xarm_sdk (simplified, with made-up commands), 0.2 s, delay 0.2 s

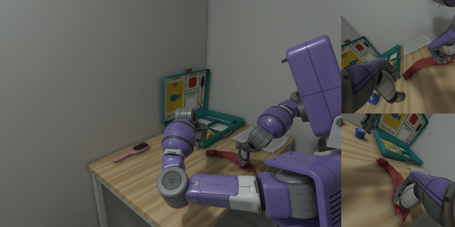R 468 -12 31, 6 -3 -100, 89 -45 7, 0, tips 16 43 122, 20 57 125, 4 57 124, -13 54 122. L 583 142 123, 10 -14 -98, -57 81 -17, 39, tips 15 -20 124, 21 -74 125, 4 -74 125, -13 -75 122. Base. Camera -159 661 581, 85 -42 -33, -45 -89 -2
right.set_servo_cartesian([468.3, -11.7, 30.5, 176.3, 0.0, 63.2])
right.set_gripper_position(0)
right.move_thumb(15.8, 42.9, 122.0)
right.move_index(20.5, 56.9, 124.9)
right.move_middle(3.7, 56.5, 123.9)
right.move_ring(-12.9, 53.7, 121.9)
left.set_servo_cartesian([583.0, 142.3, 122.7, -170.0, 0.1, -145.0])
left.set_gripper_position(349)
left.move_thumb(14.6, -19.7, 124.0)
left.move_index(21.1, -74.0, 125.3)
left.move_middle(3.9, -74.1, 125.3)
left.move_ring(-12.5, -74.7, 121.7)
base.move(0.0, 0.0, 0.0)

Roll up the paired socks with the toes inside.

right.set_servo_cartesian([460.3, -19.3, 31.1, 175.3, -0.1, 73.6])
right.move_thumb(16.8, 49.6, 119.7)
right.move_index(20.1, 51.2, 122.6)
right.move_middle(3.8, 54.7, 123.5)
right.move_ring(-12.9, 52.7, 121.9)
left.set_servo_cartesian([582.9, 142.1, 123.0, -170.1, 0.1, -145.0])
left.set_gripper_position(350)
left.move_thumb(14.7, -20.1, 124.0)
left.move_index(21.0, -73.3, 125.3)
left.move_middle(4.0, -74.2, 125.3)
left.move_ring(-12.5, -74.8, 121.6)
base.move(0.1, 0.0, 0.0)
